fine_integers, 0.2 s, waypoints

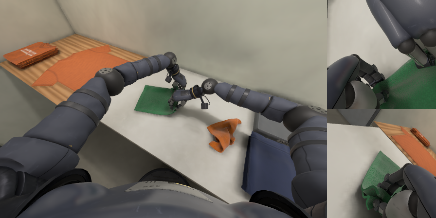R 505 -20 53, 1 23 -97, 3 97 23, 2, tips 17 42 122, 23 59 125, 4 59 125, -12 54 122, -27 56 110. L 647 -25 51, 14 24 -96, 3 97 25, 3, tips 16 -43 122, 21 -61 125, 4 -60 125, -13 -56 122, -28 -57 109. Base. Head 6 54. Camera 122 6 564, 58 6 -81, 10 -100 0
50542,-1975,5279,502,31176,3639,201,1748,4182,12185,2314,5874,12490,447,5892,12497,-1241,5434,12214,-2731,5566,10957,64680,-2488,5089,790,29782,3680,285,1602,-4300,12181,2077,-6126,12532,377,-6045,12485,-1282,-5629,12201,-2779,-5733,10888,0,0,0,986,9482

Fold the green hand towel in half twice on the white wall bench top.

50644,-1297,6862,508,31231,3392,0,1952,6899,10752,2021,3990,11677,466,4913,12068,-1234,5280,12194,-2724,5562,10958,64755,-1835,6638,769,29838,3274,0,1670,-5269,11845,2089,-5213,12296,426,-5577,12311,-1282,-5574,12199,-2773,-5726,10890,1,0,-6,979,9483
